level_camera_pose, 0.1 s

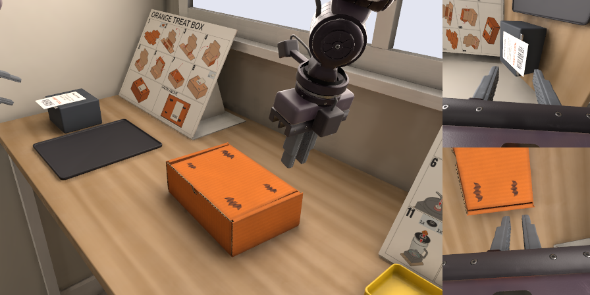R 117 307 550, -13 97 22, 86 0 52, 17. L -523 338 943, 63 50 60, -39 87 -32, 50. Base. Camera 471, 0 47 88, 100 0 0
R529577388487597522586500552017 L369584486563550560461587468050 B500500500

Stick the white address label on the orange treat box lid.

L369586486564547560463588470034
